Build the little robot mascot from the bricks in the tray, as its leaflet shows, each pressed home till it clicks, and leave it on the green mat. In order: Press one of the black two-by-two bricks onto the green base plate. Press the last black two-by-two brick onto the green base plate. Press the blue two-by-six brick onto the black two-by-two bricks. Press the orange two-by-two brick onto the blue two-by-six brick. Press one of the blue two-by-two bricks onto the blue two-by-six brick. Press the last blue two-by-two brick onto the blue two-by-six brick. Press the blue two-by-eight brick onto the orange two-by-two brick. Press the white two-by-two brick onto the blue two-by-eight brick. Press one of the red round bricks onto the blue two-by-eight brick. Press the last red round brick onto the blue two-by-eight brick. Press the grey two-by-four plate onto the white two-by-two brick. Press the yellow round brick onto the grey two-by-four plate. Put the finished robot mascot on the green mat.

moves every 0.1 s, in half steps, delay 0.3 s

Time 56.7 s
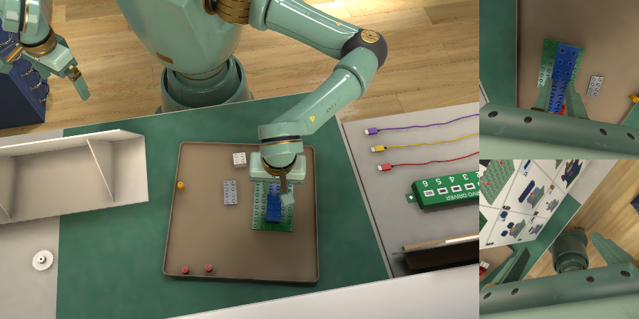C561 R399693406500600499414500551110e351637459 L518724352501600500400501508024e564672407

hold
L502512502
L502500502
L500498502
L500496502500498500514
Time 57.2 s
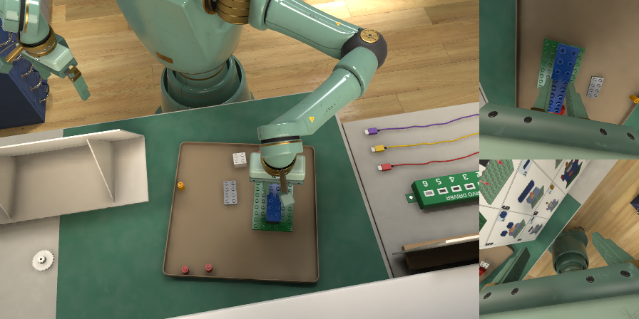C561 R399694406500600499414500552110e351637459 L518724352501600500400501508024e564672407

L500496502500498500505
hold
L500490500
L498480502
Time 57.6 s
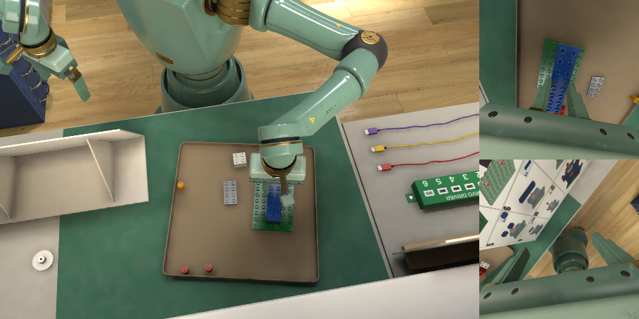C561 R399693405500600500414500552110e351637459 L519724352502600500400502507037e564672407

L494462509
L488454521
L473480546500494500500
L457514572502488502500
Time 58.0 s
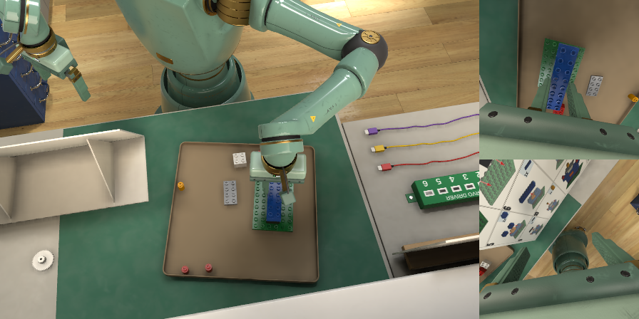C561 R399693405500600500414500552110e351637459 L518721352501600500400501507029e564672407

L451534581502486502500
Re500500498 L449540582500486502500e506512511
L449542582500486502500
L452542575500488502500
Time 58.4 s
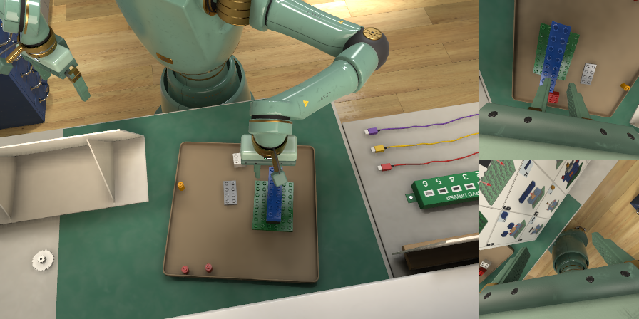C561 R399693405500600500414500552110e351637459 L511719363501600500400501502029e566672409

L463546560502490502500
L474548544502492502500
L486542523
L494530509
